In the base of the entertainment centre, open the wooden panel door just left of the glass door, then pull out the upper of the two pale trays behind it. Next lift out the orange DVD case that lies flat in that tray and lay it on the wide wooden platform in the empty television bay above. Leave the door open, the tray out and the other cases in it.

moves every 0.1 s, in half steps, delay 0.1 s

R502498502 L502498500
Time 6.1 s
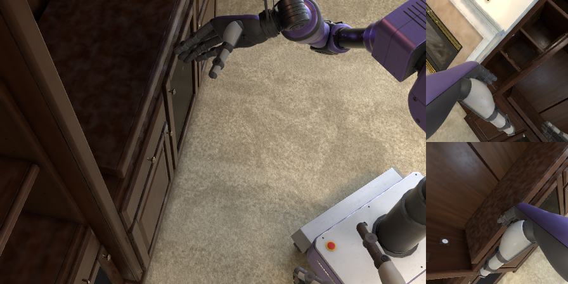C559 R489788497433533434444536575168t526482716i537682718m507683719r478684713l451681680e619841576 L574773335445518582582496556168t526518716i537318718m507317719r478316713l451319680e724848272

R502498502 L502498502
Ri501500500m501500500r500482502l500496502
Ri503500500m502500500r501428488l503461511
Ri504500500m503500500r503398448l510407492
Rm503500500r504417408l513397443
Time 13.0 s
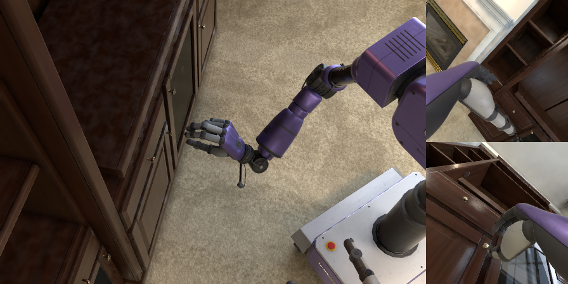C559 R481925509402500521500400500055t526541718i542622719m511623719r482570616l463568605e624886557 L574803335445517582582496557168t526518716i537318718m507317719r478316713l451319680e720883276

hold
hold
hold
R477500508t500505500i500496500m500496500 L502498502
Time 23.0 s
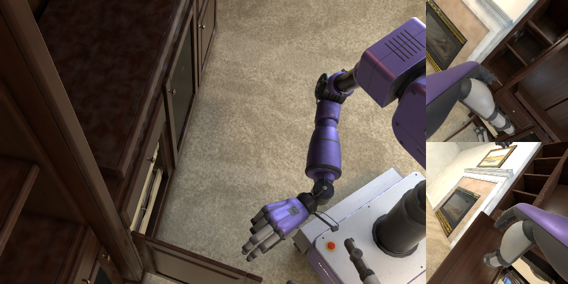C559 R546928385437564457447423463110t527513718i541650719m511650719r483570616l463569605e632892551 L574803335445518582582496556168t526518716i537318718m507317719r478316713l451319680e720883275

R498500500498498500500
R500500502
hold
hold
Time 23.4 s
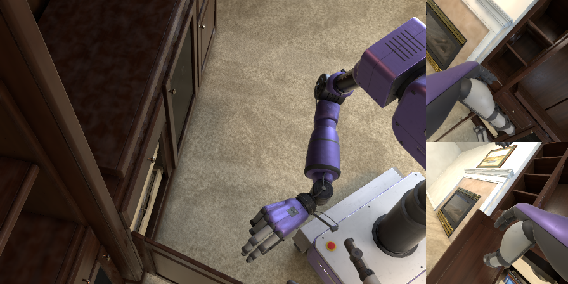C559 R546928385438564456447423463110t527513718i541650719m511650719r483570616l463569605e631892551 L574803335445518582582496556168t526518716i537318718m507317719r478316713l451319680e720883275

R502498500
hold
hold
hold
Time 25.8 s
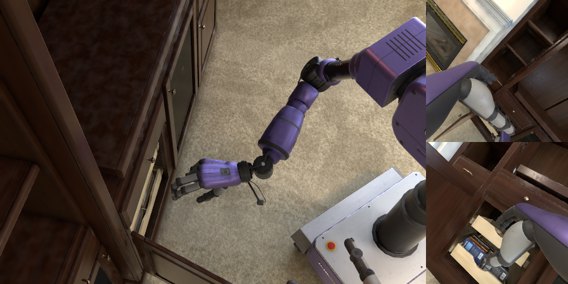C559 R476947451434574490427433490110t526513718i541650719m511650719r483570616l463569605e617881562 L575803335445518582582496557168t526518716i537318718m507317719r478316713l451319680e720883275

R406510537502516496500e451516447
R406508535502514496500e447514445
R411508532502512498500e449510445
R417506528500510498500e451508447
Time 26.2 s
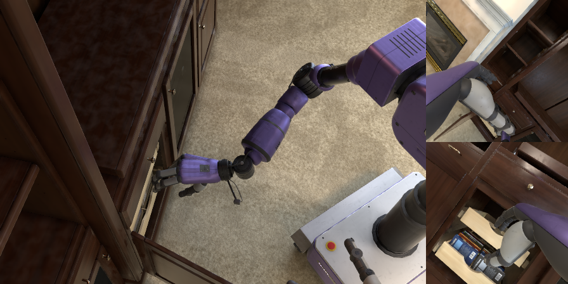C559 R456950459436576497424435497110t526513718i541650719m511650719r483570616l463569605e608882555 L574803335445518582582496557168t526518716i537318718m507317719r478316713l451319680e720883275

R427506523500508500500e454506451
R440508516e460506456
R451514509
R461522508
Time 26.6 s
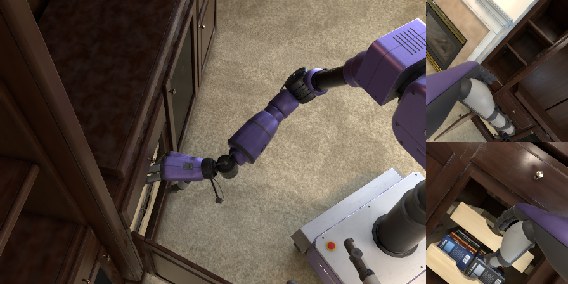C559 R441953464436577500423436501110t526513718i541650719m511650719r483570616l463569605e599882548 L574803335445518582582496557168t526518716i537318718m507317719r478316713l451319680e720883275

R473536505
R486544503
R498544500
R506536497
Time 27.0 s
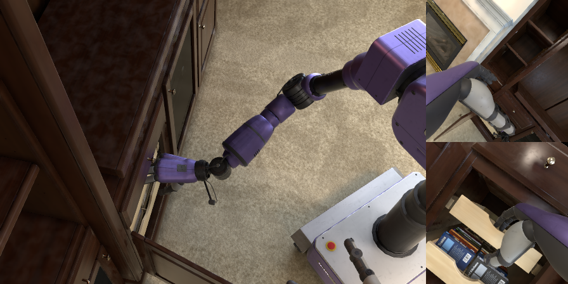C559 R435961466436577500423436500110t526513718i541650719m511650719r483570616l463569605e596884542 L574803335445518582582496557168t526518716i537318718m507317719r478316713l451319680e720883275

R506520497
R502510498
hold
hold
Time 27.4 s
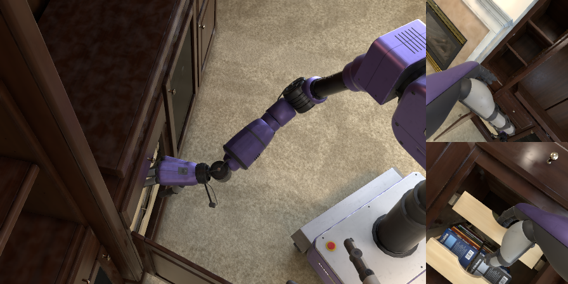C559 R435965465435576500424435501110t526513718i541650719m511650719r483570616l463569605e597886539 L574803335445518582583496556168t526518716i537318718m507317719r478316713l451319680e720883275

hold
hold
R502498500
hold
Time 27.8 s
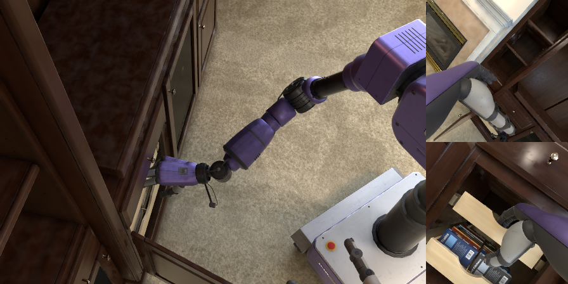C559 R436965465436577500423436501110t526513718i541650719m511650719r483570616l463569605e597886539 L574803335445518582583496556168t526518716i537318718m507317719r478316713l451319680e720883275

R502500500
hold
hold
hold
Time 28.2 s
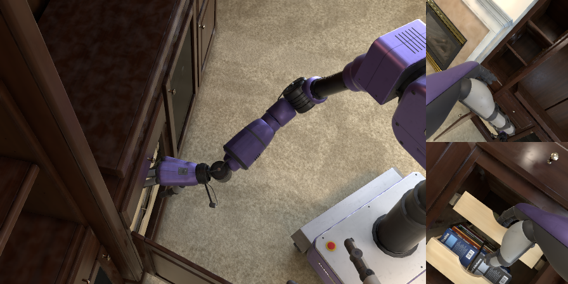C559 R436965465436577500423436501110t526513718i541650719m511650719r483570616l463569605e597886539 L574803335445518582582496556168t526518716i537318718m507317719r478316713l451319680e720883275

R510498499
R522500496
R535502493
R547502490e514506499
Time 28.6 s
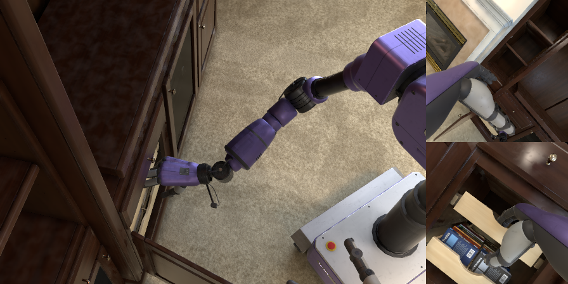C559 R438965465436577500423436501113t526513718i542656719m511650719r483570616l463569605e598886540 L574803335445518582583496556168t526518716i537318718m507317719r478316713l451319680e720883275

R568504484i500490501
R586504478i500482501
R605504474i500478502
R607508476i500481501
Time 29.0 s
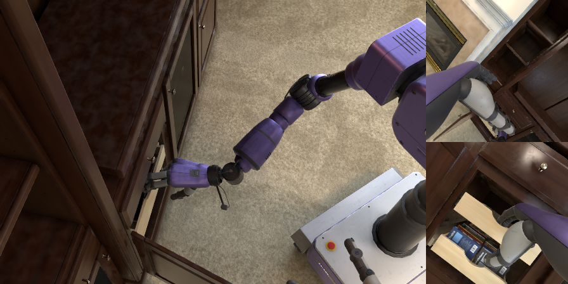C559 R451965462437577500423437502114t526513718i541656719m511650719r483570616l463569605e604887543 L575803335445518582583496556168t526518716i537318718m507317719r478316713l451319680e720883275

R605508478i500486500e547514509
R603504478
R603504478i500494500
R603506478i500497500
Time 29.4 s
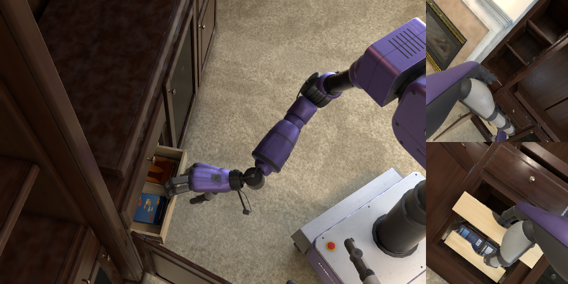C559 R473965457435576500424435502108t526513718i541644719m511650719r483570616l463569605e617889548 L574803335445518582583496556168t526518716i537318718m507317719r478316713l451319680e720883275

R605506478i500498500e546510502
R605504478i500498500
R605504478i500499500
R603504478
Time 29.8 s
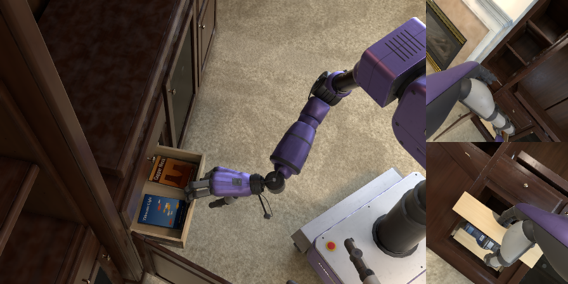C559 R494965453436576500424436501108t526513718i541646719m511650719r483570616l463569605e629891551 L574803335445518582583496556168t526518716i537318718m507317719r478316713l451319680e720883275

R603504476i500499500
R603504476e545508494
R601502477i501499501
R590502480502498500500
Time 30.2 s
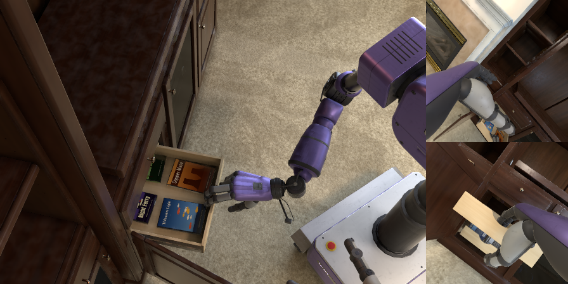C559 R515966448436576500424436501110t526513718i541649719m511650719r483570616l463569605e641892552 L574803335445518582583496556168t526518716i537318718m507317719r478316713l451319680e720883275

R578502481
R568502484
R553502487i500497500
R541502492
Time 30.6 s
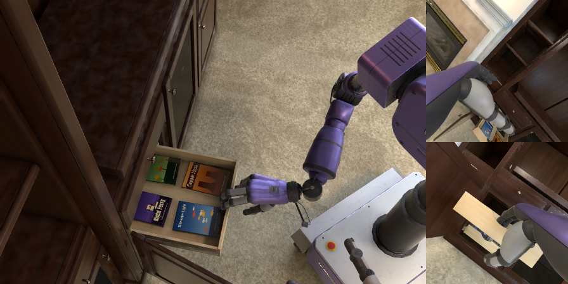C559 R531965444436576500424436501110t526513718i542650720m511650719r483570616l463569605e651893552 L574803335445518582583496556168t526518716i537318718m507317719r478316713l451319680e720883275

R529502495
R520502496i500497499
R512502497
hold
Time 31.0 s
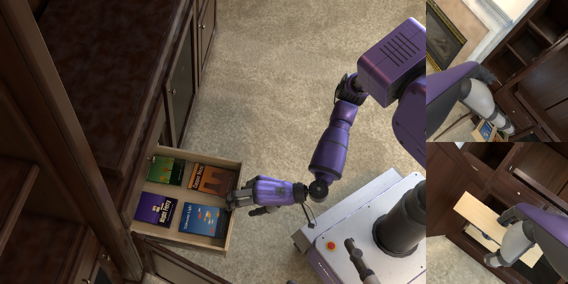C559 R536966443436577500423436501110t526513718i542650719m511650719r483570616l463569605e655893551 L574803335445518582583496556168t526518716i537318718m507317719r478316713l451319680e720883275

hold
hold
R500474500501498494500t500492500i500507501m500509500e485498505
R496446502501500488500t500483500i500513501m500517501e483494514
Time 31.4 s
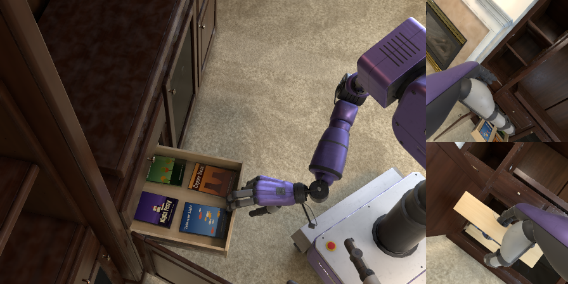C559 R536966443436577500423436501111t526513718i541650719m511650719r483570616l463569605e655893551 L574803335445518582582496556168t526518716i537318718m507317719r478316713l451319680e720883275

R494422503500500476500t501478500i500527500m500523500e478490518
R496418504501500468500t501478499i500522500m500524500e470490515
R491422505503494466500t500485498e450488519
R487436507503486468500i500506499e429482527
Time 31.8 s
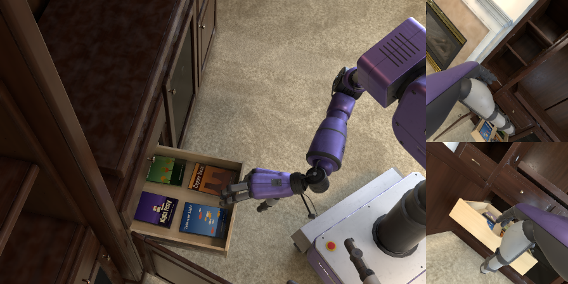C559 R536951444453588500412453500167t526486717i542679719m511680720r483570616l463569605e651890557 L575803335445517582583496556168t526518716i537318718m507317719r478316713l451319680e720883275

R481454512505480472500e412470540
R477464514506476476500e399456545
R476468516506474478500e393446546
R476470516506474476500
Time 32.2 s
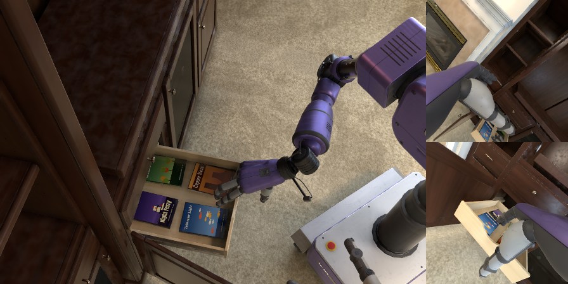C559 R534942445474596498405474483168t526481716i542680719m511683720r483570616l463569605e635882567 L575803335445518582582496557168t526518716i537318718m507317719r478316713l451319680e720883275

R474472516504474476500
R472472517504474476500
R472470517504474476500
R470472517504474478500
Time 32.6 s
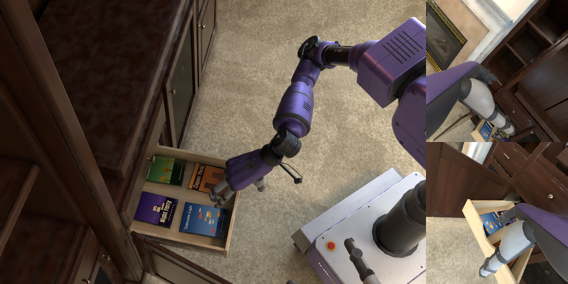C559 R530937448492600500407493463168t526481716i542680719m511683720r483570616l463569605e613866578 L575803335445518582582496557168t526518716i537318718m507317719r478316713l451319680e720883275

R464482517501472486500
R456492520499468494500
R452498524494466499500
R450500523492466503500
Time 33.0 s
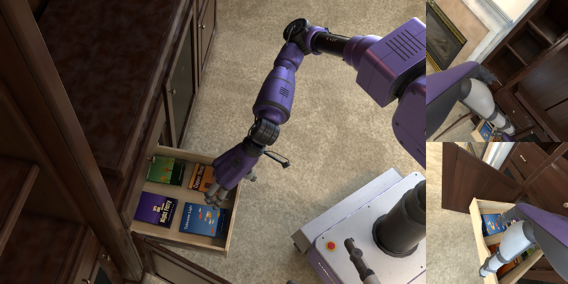C559 R524935451503600503419504441168t526481716i542680719m511683720r483570616l463569605e595848584 L575803335445518582582496557168t526518716i537318718m507317719r478316713l451319680e720883275

R450502523491466505500
R450504523491468505500
R448506523491468505500
R448506523491468505500
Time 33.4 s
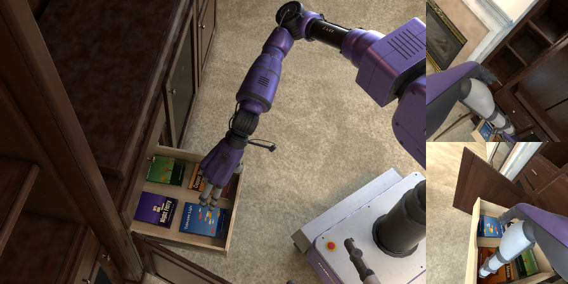C559 R514936455501600500439501421168t526481716i542680719m511683720r483570616l463569605e585830589 L574803335445518582582496557168t526518716i537318718m507317719r478316713l451319680e720883275

R450508521491470505500
R454510522491474505500
R460528520493476505500e480524474
R464554517496480504500e487556465
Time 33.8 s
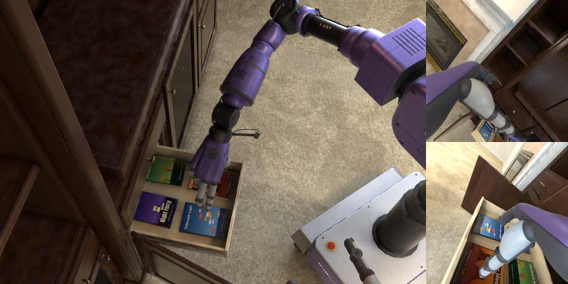C559 R504938458499600496461496408168t526481716i541680719m511683720r483570616l463569605e578821588 L575803335445518582582496557168t526518716i537318718m507317719r478316713l451319680e720883275

R473570511496484504500e496578459
R481566508496488504500
R487550507500494504500
R495534506
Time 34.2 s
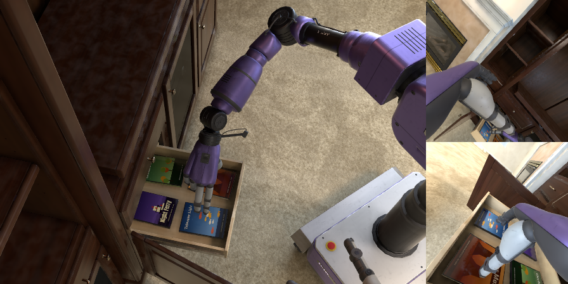C559 R499951459500600493474493404168t526481716i541680719m511683720r483570616l463569605e577831582 L574803335445518582582496556168t526518716i537318718m507317719r478316713l451319680e720883275

R500524504
R502516504
R500510502
R500506502500500502500
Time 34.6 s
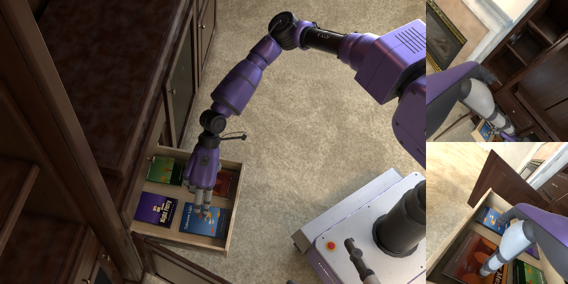C559 R499956459499600494474494404168t526481716i541680719m511683720r483570616l463569605e578835580 L574803335445518582582496556168t526518716i537318718m507317719r478316713l451319680e720883275

R500502498
R499502492
R497502486t500501500
R496500480
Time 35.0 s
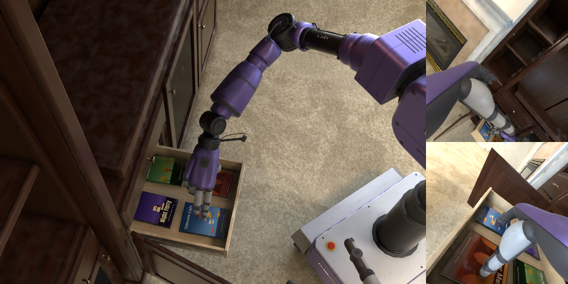C559 R498957458499600494474494404168t526479715i541680719m511683720r483570616l463569605e578837579 L575803335445518582582496556168t526518716i537318718m507317719r478316713l451319680e720883275

R496500480t500503501
R496500482
R497496486t500504501
R501492492
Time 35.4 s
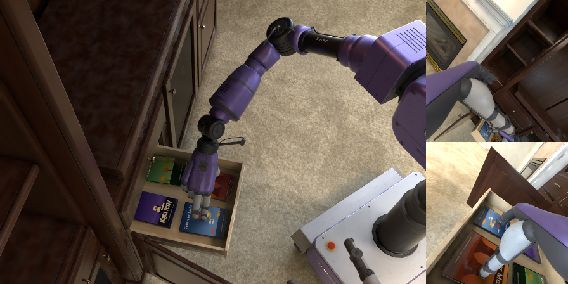C559 R497957454499600495474495404168t526479715i541680719m511683720r483570616l463569605e577839576 L575803335445518582582496556168t526518716i537318718m507317719r478316713l451319680e720883275

R500484498t501504501
R502476504
R502478504t500498500
R502490502
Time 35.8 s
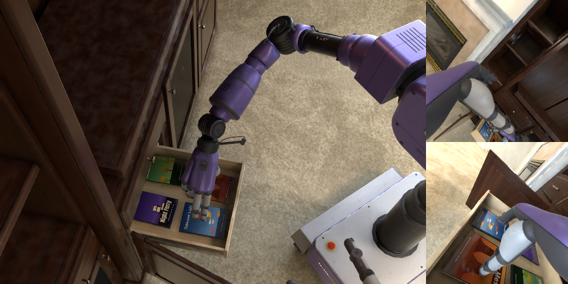C559 R497954453498600494474493404168t527484717i541680719m511683720r483570616l463569605e576838577 L574803335445518582583496556168t526518716i537318718m507317719r478316713l451319680e720883275

hold
hold
hold
hold
